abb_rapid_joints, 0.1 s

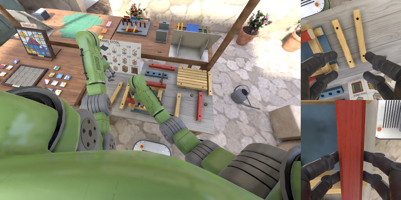R joints -46 13 32 53 137 123 2, 419 151 170, -1 -2 -100, -100 -3 1, 27, tips 19 -20 146, 18 22 146, -18 22 146, -18 -21 145. L joints 25 -6 80 40 116 152 -17, 488 387 336, 0 0 -100, 32 95 0, 42, tips 19 29 146, 18 -29 146, -18 -29 146, -18 29 146. Torso joints 827. Base. Camera 95 15 913, 43 9 -90, 20 -98 0
T_ROB_R: MoveAbsJ [-46.1,13.1,32.0,52.7,136.9,122.9,1.9], vmax, fine, tool0;
T_ROB_R: g_MoveTo 27.0;
T_ROB_R: Set_thumb [19.3,-20.5,145.6];
T_ROB_R: Set_index [18.4,22.5,145.7];
T_ROB_R: Set_middle [-18.4,22.0,145.5];
T_ROB_R: Set_ring [-18.4,-21.0,145.5];
T_ROB_L: MoveAbsJ [24.7,-6.0,80.3,40.2,116.1,152.0,-17.3], vmax, fine, tool0;
T_ROB_L: g_MoveTo 42.4;
T_ROB_L: Set_thumb [18.5,29.0,146.4];
T_ROB_L: Set_index [18.4,-29.4,146.4];
T_ROB_L: Set_middle [-18.4,-29.4,146.3];
T_ROB_L: Set_ring [-18.4,29.2,146.2];
Set_torso [827.1];
Set_base [0.0,0.0,0.0];

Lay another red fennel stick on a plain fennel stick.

T_ROB_R: MoveAbsJ [-46.1,14.2,27.7,52.2,140.6,116.5,5.6], vmax, fine, tool0;
T_ROB_R: g_MoveTo 12.3;
T_ROB_R: Set_thumb [18.8,9.9,129.8];
T_ROB_R: Set_index [17.4,-21.6,119.7];
T_ROB_R: Set_middle [-19.4,-20.8,119.6];
T_ROB_R: Set_ring [-19.4,21.2,121.4];
T_ROB_L: g_MoveTo 42.9;
T_ROB_L: Set_thumb [18.5,28.6,146.0];
T_ROB_L: Set_index [18.4,-30.1,146.5];
T_ROB_L: Set_middle [-18.4,-29.9,146.3];
T_ROB_L: Set_ring [-18.4,28.8,146.0];
Set_base [-0.1,-0.1,0.0];
